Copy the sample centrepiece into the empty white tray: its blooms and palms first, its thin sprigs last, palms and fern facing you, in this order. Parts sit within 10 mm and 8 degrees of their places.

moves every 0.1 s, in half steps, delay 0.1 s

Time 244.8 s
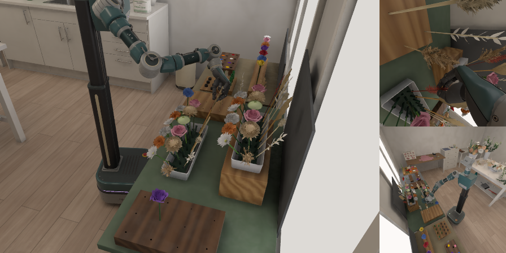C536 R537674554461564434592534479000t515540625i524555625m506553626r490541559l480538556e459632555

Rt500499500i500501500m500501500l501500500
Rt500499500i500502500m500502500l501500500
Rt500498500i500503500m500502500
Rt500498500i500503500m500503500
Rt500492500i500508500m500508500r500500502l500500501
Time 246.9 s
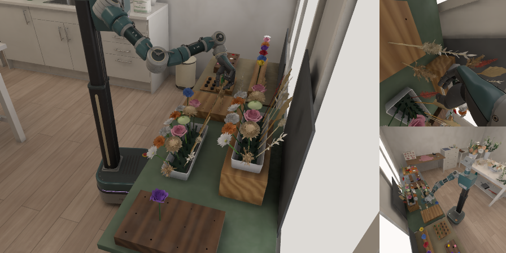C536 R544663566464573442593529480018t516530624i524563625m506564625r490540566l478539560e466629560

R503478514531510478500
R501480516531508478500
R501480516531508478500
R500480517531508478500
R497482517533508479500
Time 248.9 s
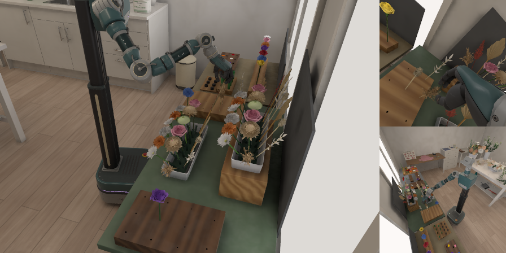C536 R546663577498600503596503472030t515524624i524569625m506569625r490540566l478539560e449641554

R500562506
R499556504501502499500
R499542504
R497526503
R499510501
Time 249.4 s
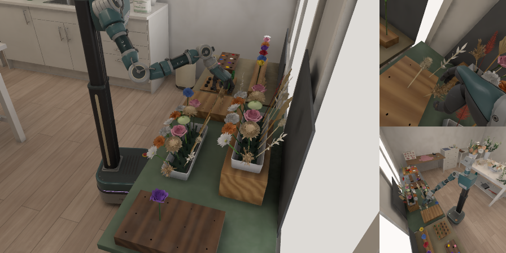C536 R547676578498600504596503472055t515512624i524582625m506582625r490540566l478539560e446645557

hold
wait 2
Rt500507500i500495500m500495500
hold
R497498503i500495500m500495500
Rt500504500i500495500m500495500
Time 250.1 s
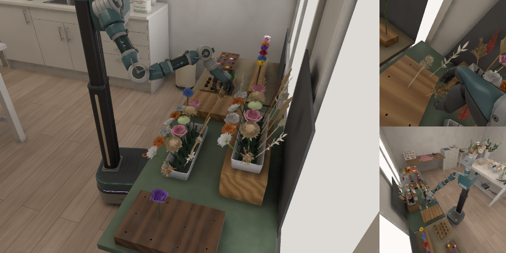C536 R547677577498600503596503472047t515516624i524578625m506578625r490540566l478539560e446645557

Rt500503500i500495500m500496500
Rt500503500i500495500m500496500
Rt500503500i500495500m500496500
Rt500504500i500495500m500496500
Rt500499500i499500500m500496500
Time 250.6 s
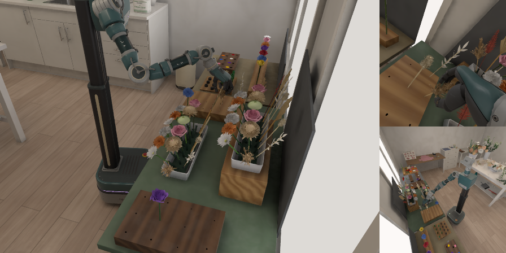C536 R547677578498600503596503472036t515520624i524571625m506572625r490540566l478539560e446645557

Rt500502500i500499500m500499500
Rt501507499i500497499m500499499r500500499l501500499
Rt501512498i500495499m500498499r500500497l501500497
Rt501508498i499496499
Rt500508499i499495499m500496499r500500497l501500497
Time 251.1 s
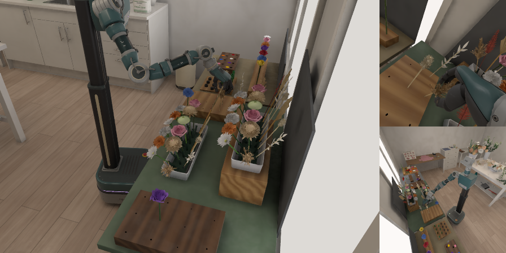C536 R547677578498600503596503472034t515521624i524570625m506571625r490540565l479539559e446645557

Rr500500497l501501497
hold
Rr500500497l500500498
Rl501499501
hold
hold
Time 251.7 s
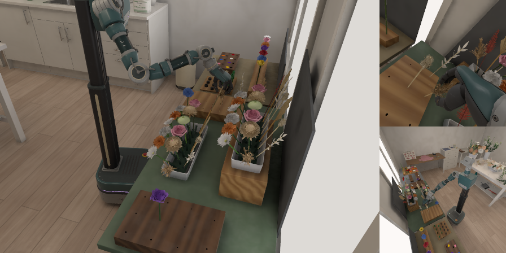C536 R547677578498600503596503472031t515523624i523569625m506570625r490540559l479539555e446645557

hold
Rl501499501
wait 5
R496498507496500499500
R494496508494500497500
R494486508
R496472504e507490490
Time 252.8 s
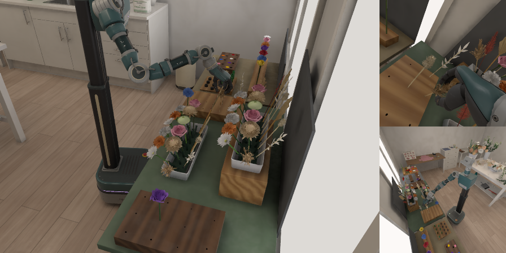C536 R546677578499600501596501472030t515524624i523569625m506569625r490540559l480538556e446646557

R497448503
R499432501497500500500
R496430501493498501500
R493442504486494506500
R484460504479492510500
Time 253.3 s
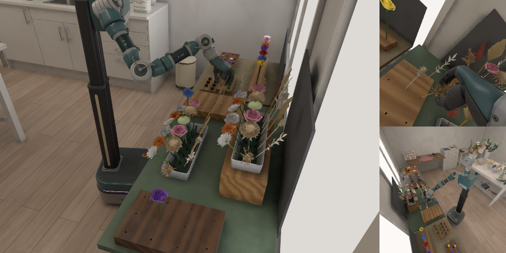C536 R546663578499600498596500472030t515524624i523569625m506569625r490540559l480538556e449642555

R477474503473492513500
R469496500469490514500
R463514497465488515500
R463526494465488515500
R465528496465488515500
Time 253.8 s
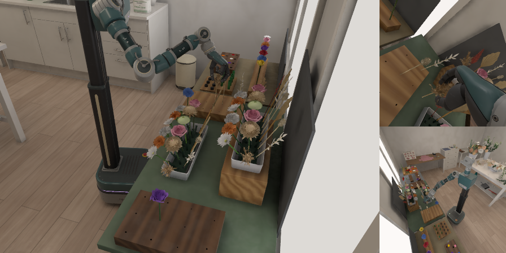C536 R539661577489595472598506480030t515524624i523569625m506569625r490540559l480538556e453638554

R465530496465488515500
R463532500465488515500
R463530505465490515500
R465530513466490514500
R466526517470490513500
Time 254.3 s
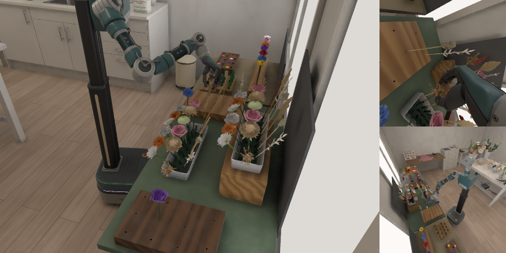C536 R530668575482580443598514487030t515524624i523569625m506569625r490540559l480538556e452638553

R467526518477492511500
R473520515484496507500
R480516511493498504500
R489508506
hold
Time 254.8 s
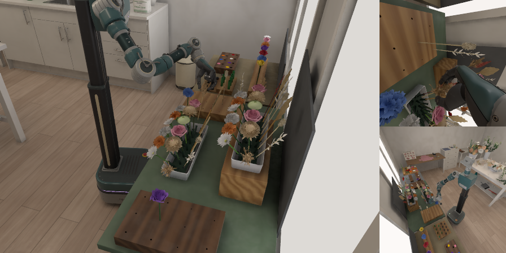C536 R524673578480569431598519490030t515524624i523569625m506569625r490540559l480538556e451640555

R497500503
hold
hold
hold
R497506500
R497512497501500499500
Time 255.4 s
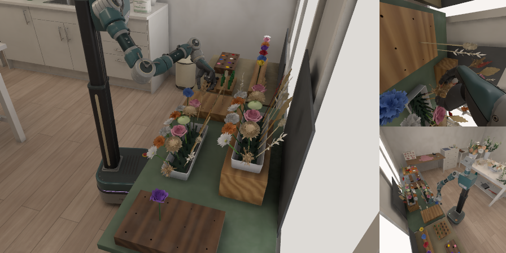C536 R524673578480570431598519490030t515524624i523569625m506569625r490540559l480538556e451641555

R496520493
R496520490501500499500
R497514494
R497504500
Re501494496
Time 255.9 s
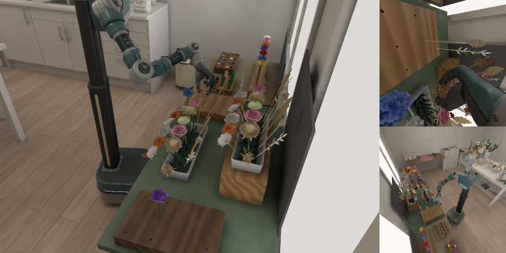C536 R524677576480570432598518490030t515524624i523569625m506569625r490540559l480538556e449641554

hold
hold
hold
R499498501503502500500
R499498501504502501500
hold
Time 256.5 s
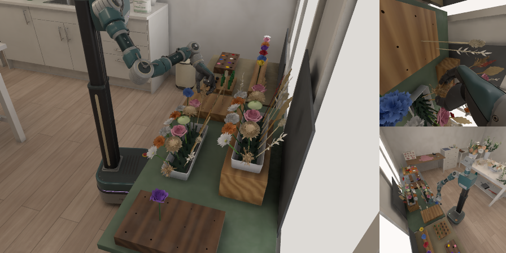C536 R524677576480571432598518490030t515524624i523569625m506569625r490540559l480538556e449641554

hold
hold
R497500503
R497502500
R497506497
R497508491499500499500
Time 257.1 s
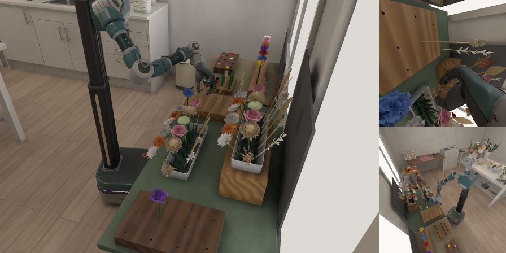C536 R523678576479572433598519490030t515524624i523569625m506569625r490540559l480538556e449641554

R497512486
R494514483
R493518482
R490520482
R490520482
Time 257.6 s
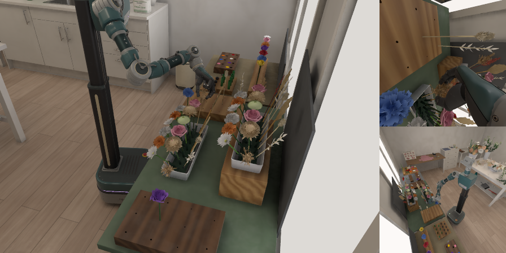C536 R523681572479571433598519490030t515524624i523569625m506569625r490540559l480538556e446641552

R492518483
R494512489
R496506496
hold
hold
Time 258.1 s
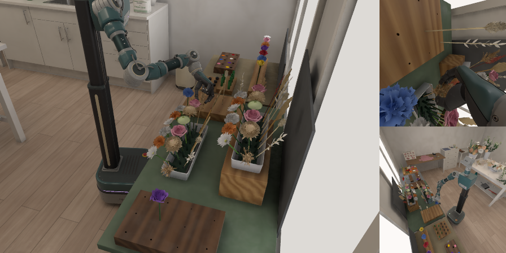C536 R521685568479571433598519490030t515524624i523569625m506569625r490540559l480538556e443641549

hold
Rt500503500i500498500m500499500l500500501
Rt500501500i500499500m500499500l500500501
Rt500499500i500501500m500501500l501500500
Rt500498500i500502500m500502500l501500500
Rt500498500i500503500m500503500
Rt500497500i500503500m500503500
Rt500494500i500507500m500506500r500500502l500500501
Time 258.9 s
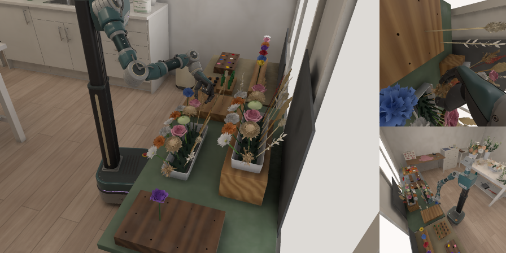C536 R521685568479571433598519490035t515522625i524571625m506571625r490540559l480538556e443641549

Rl500501502
Rm500504500r500501504l500501503
Rr500501504l500501502
hold
Rr500500502
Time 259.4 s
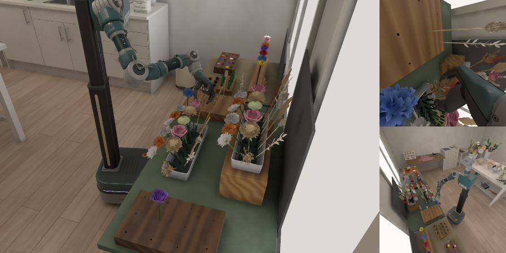C536 R521685568479571433598519490047t514516625i524578625m506578625r490540563l479539559e443641549

R499494507r500500502
R501488513
R506472525
R510456541
R518444552501500499500
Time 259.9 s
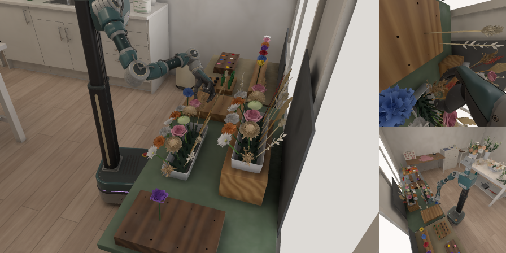C536 R522683570479571433598519490047t515516625i524578625m506578625r490540566l479539559e445641551

R525440551504502499500
R538438538510504496500
R549440519518506493500
R558444502526508489500
R561444490531510486500e528476500
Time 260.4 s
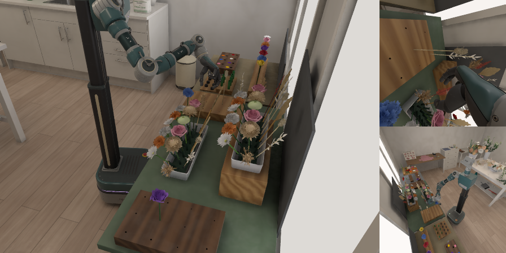C536 R530669580480576439598517489047t515516625i524578625m506578625r490541566l479539559e455639558

R558440488534512486500
R552434488534512486500
R547432490533512485500
R547430490533512485500
R548430492533510485500
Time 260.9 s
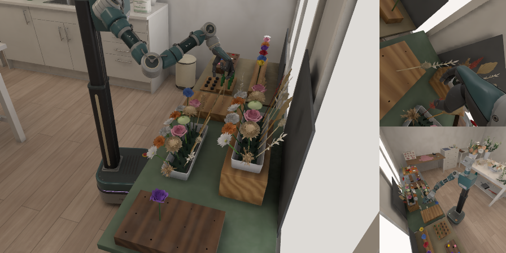C536 R545655578485592465598510482047t515516625i524578625m506578625r490541566l479539559e461634558

R551434492531510486500
R555446490531510486500
R562460492531512486500
R562478495526510489500
R562496498520506492500
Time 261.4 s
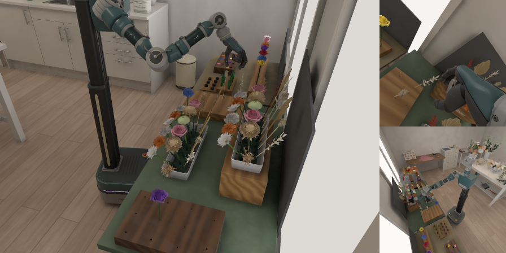C536 R560641576494600494597504475047t515516625i524578625m506578625r490541566l479539559e468628561

R548508500511504494500
R528514500
R510512501
hold
hold
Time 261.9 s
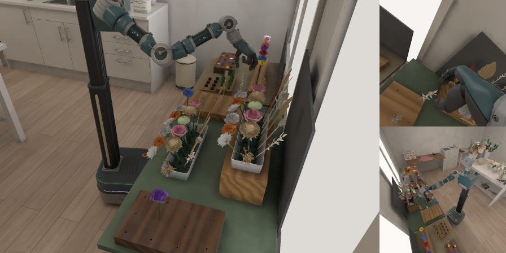C536 R571642576498600503596503472047t515516625i524578625m506578625r490541566l479539559e472625566

hold
R497508503t500503500i500497500m500498500
R497520503t500506500i500495500m500495500
R497538503i500495500
R497546503t500505500i500495500m500496500
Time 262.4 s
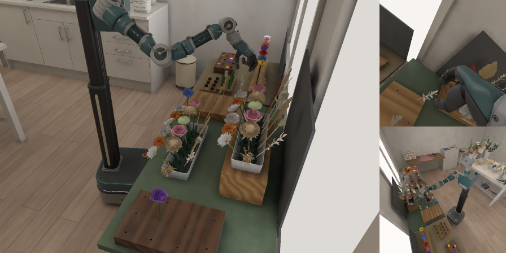C536 R571644576498600503596503472042t515518625i524575625m506576625r490541566l479539559e472626566

R497540503t500502500i500499500m500499500
R497526503t501506499i500497500m500497500r500500499l500500499
Rt500501500i500499500m500500501r499500500l500500501
R497502503t500505499i500497500m500498500r500500499l500501500
Rt500498500i501500500m500499500r500500501l500500501
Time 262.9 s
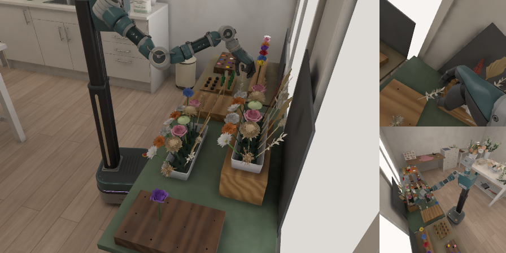C536 R571653576498600503596503472031t515525624i524570625m506571625r490540566l479539559e470629566

Ri500501500
Ri500501500
Rt500504500i500495500m500495500
Rt500504500i500495500
Rt500504500i500495500m500495500
Rt500504500i500495500m500495500
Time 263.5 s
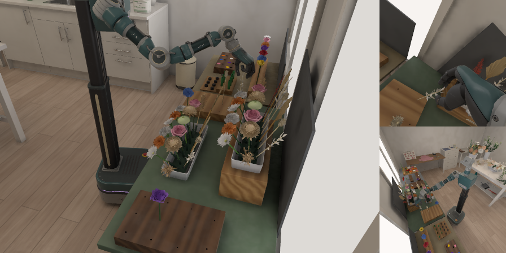C536 R571653576498600503596503472027t515525624i524568625m506568625r490540566l479539560e470629566

Ri500495500m500495500
Rt500503500i500495500m500495500
Rt500503500i500495500m500495500
Rt500504500i500495500m500495500
Rt500504500i500494500m500495500
